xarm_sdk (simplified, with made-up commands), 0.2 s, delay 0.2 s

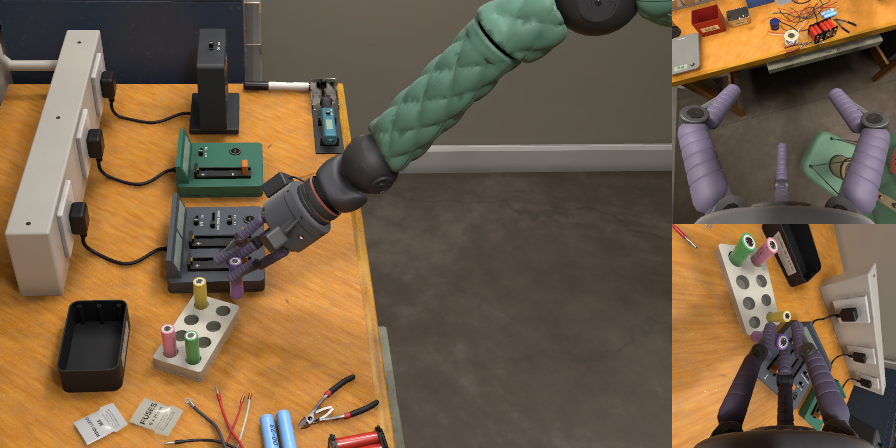R 448 -767 103, 58 -49 -65, 50 -42 76, 22. L 437 26 290, 45 -67 -59, -64 -70 31, 102. Camera 1063 -93 964, -59 -47 -65, -65 76 4
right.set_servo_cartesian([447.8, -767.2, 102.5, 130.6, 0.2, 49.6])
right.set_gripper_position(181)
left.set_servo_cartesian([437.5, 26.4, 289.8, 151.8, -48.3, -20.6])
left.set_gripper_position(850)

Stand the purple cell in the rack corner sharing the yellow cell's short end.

right.set_servo_cartesian([470.3, -772.2, 90.9, 130.5, -0.3, 51.6])
right.set_gripper_position(163)
left.set_servo_cartesian([436.9, 27.0, 289.9, 151.7, -48.3, -20.6])
